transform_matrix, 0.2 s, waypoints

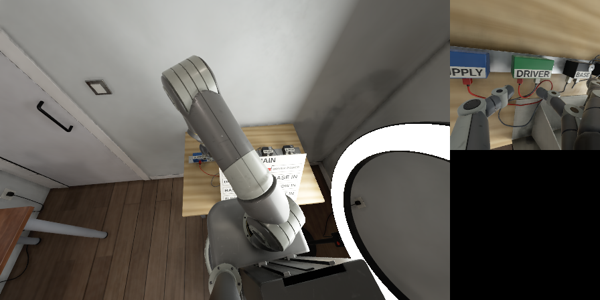R 493 97 85, -2 -28 -96, -2 -96 28, 43, tips 0 -34 176, 30 118 162, 0 33 178, -30 119 162. Base. Camera 8 145 940, 52 -10 -85, -19 -98 0
matrix: 0.999 -0.025 -0.024 0.493 -0.030 -0.960 -0.279 0.097 -0.016 0.280 -0.960 0.085; gripper: 0.043; thumb: 0.000 -0.034 0.176; index: 0.030 0.118 0.162; middle: 0.000 0.033 0.178; ring: -0.030 0.119 0.162
base: 0.000 0.000 0.000

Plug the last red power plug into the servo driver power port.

matrix: 0.999 -0.024 -0.026 0.498 -0.030 -0.960 -0.279 0.077 -0.018 0.280 -0.960 0.103; gripper: 0.049; thumb: 0.000 -0.037 0.175; index: 0.030 0.124 0.157; middle: 0.000 0.036 0.178; ring: -0.030 0.124 0.157
